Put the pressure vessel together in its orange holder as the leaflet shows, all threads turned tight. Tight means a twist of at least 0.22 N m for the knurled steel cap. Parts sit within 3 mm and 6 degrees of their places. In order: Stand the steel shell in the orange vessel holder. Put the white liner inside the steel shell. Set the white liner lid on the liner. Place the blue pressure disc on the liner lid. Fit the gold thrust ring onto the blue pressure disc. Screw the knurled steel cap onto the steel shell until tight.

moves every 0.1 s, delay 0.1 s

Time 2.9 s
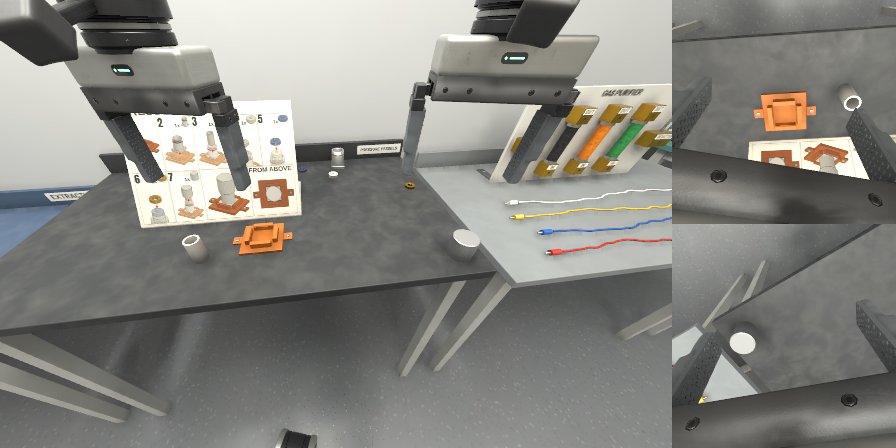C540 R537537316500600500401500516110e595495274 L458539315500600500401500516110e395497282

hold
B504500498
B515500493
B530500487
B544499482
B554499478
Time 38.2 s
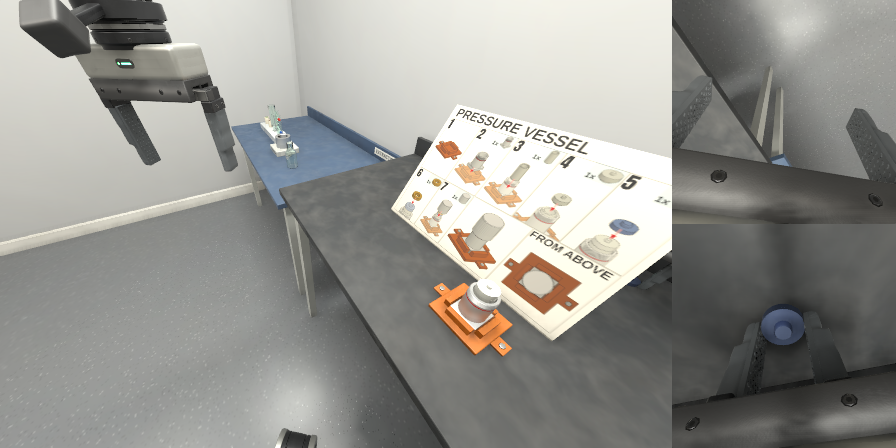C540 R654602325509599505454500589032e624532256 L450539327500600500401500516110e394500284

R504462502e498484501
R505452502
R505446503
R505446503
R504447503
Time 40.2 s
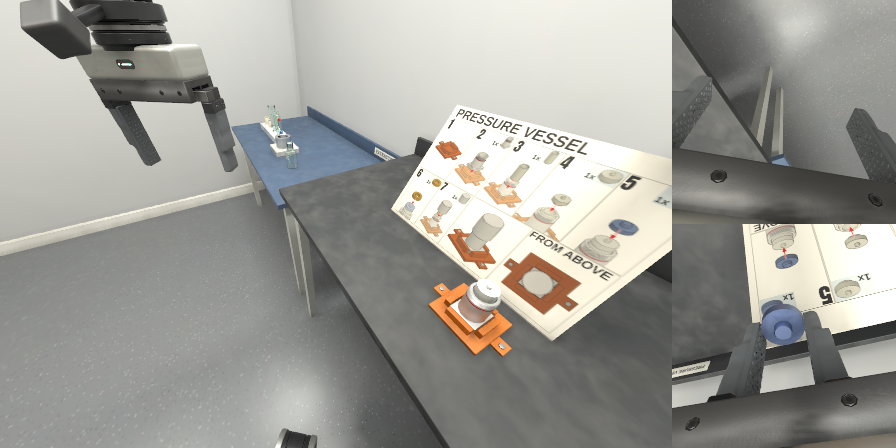C540 R609532315510599505456500590032e619505248 L450539327500600500401500516110e394500284

R458536491
R458536491
R458537492
R459537492
R460535492
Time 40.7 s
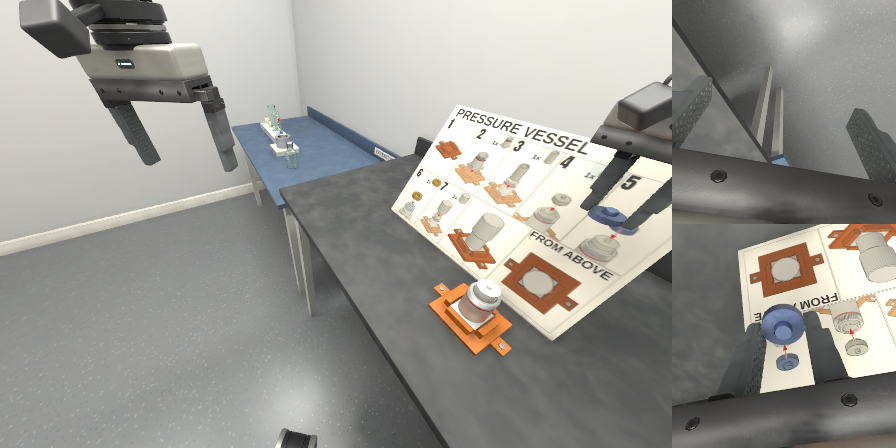C540 R586551310510599505457500590032e620508249 L450539327500600500401500516110e394500284

R462534492e492498516
R464533492e491498518
R468532493500501501500e490499519
R477527495
R485521496
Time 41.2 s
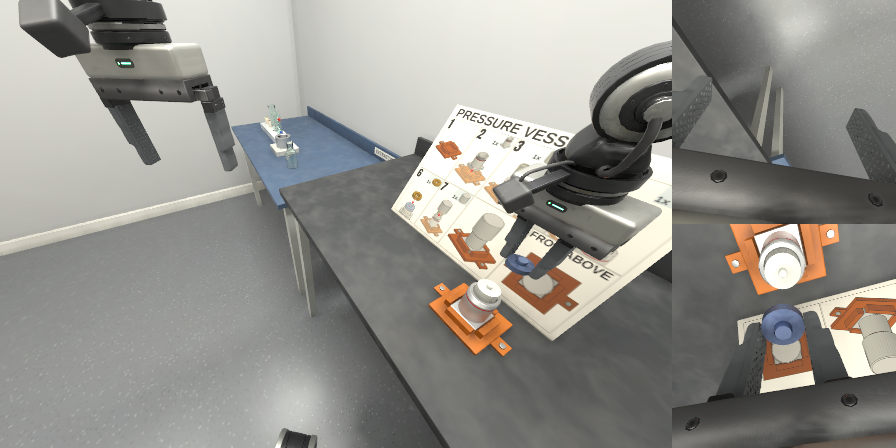C540 R566570306510599505457500590032e616507258 L450539327500600500401500516110e394500284

R493511498
R498503500
hold
hold
R500503500
R499507501
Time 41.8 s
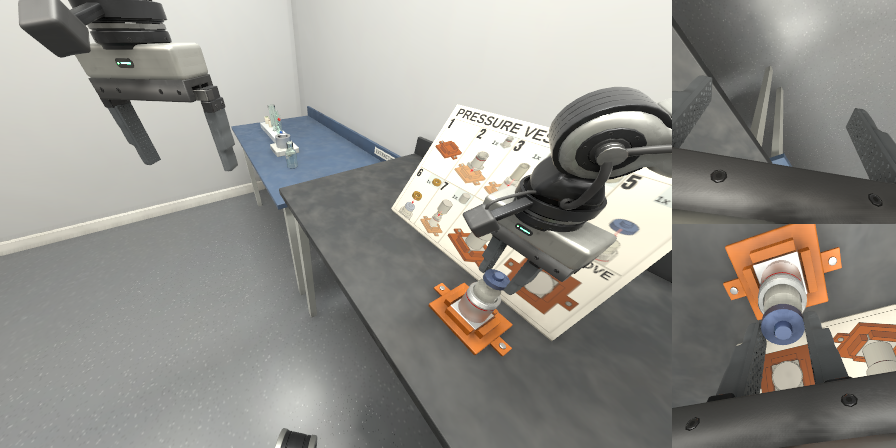C540 R562575305509599505457500590032e615508261 L450539327500600500401500516110e394500284

R499509501
R500508500
R500506499
R500504500
hold
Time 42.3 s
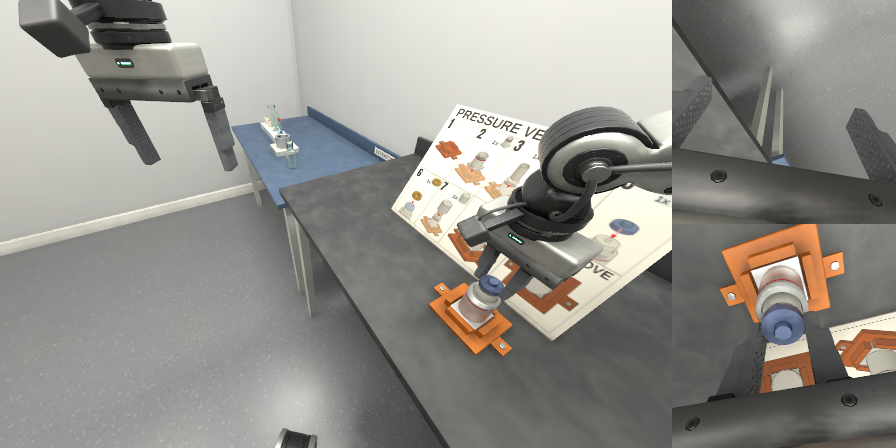C540 R561579305509599505457500590032e615510263 L450539327500600500401500516110e394500284

hold
hold
R500500500500500500520
hold
hold
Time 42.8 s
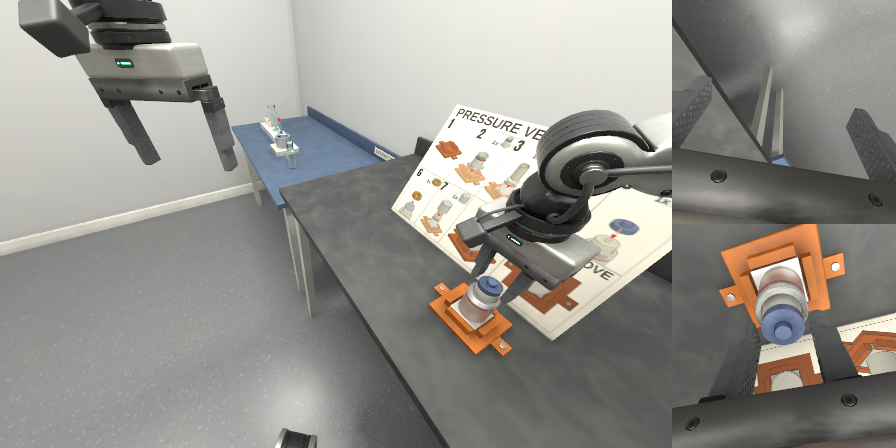C540 R561580305509599504457500590051e615510263 L450539327500600500401500516110e394500284

hold
R502495499
R504485497
R512479490500502500500
R524479480499504501500
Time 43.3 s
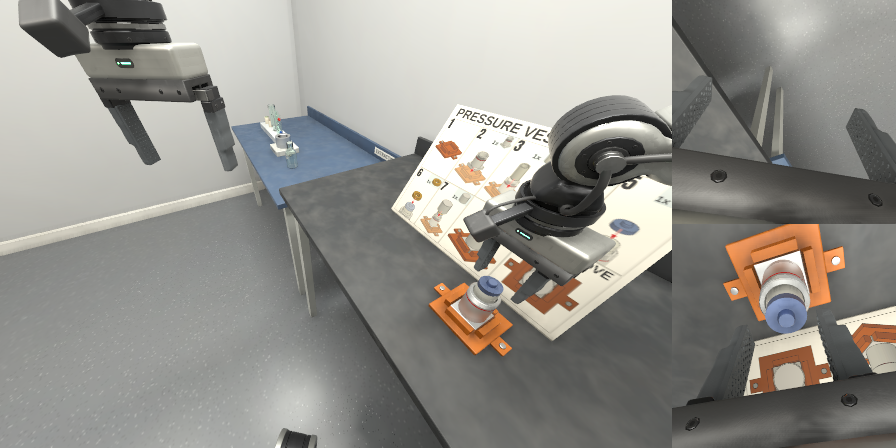C540 R563575304509599505458500591052e615509261 L450539327500600500401500516110e394500284

R535486471499504501500
R540497467499504501500e525522448
R541505467499505501500
R541508467499505501500
R542508466499504501500
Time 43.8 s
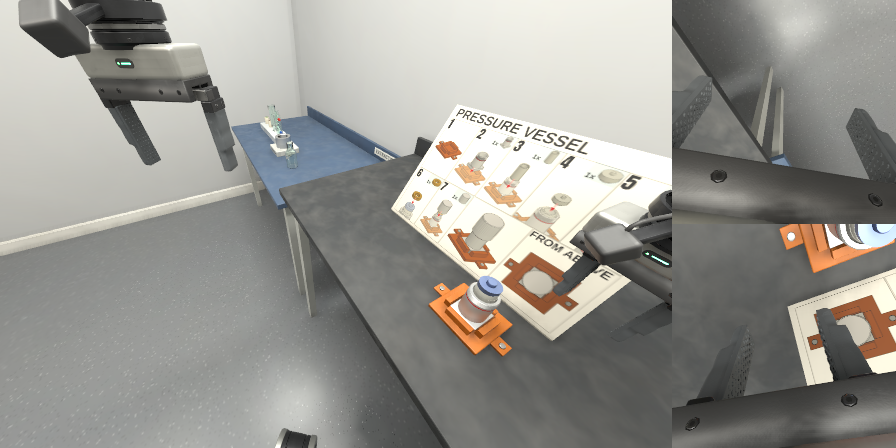C540 R582572288507600503466500594052e627519237 L450539327500600500401500516110e394500284

R542508466499504500500
R542509466499505500500
R541509467499504500500
R541509467499504501500e484538455
R542509466499505501500e481524455
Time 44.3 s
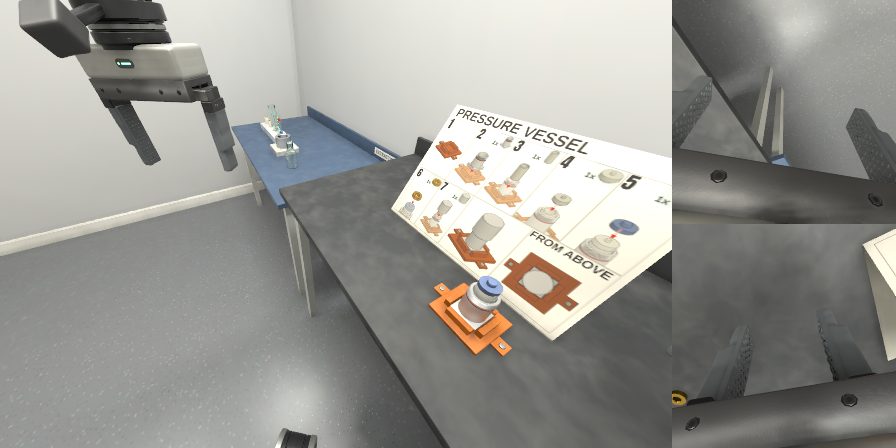C540 R605576270505600502473499596052e627545208 L450539327500600500401500516110e394500284

R542509465499505500500e479510454
R542508466499504500500e480499459
R543508466499504500500e480491462
R543508466499505500500e481484466
R542507466500505500500e482479471
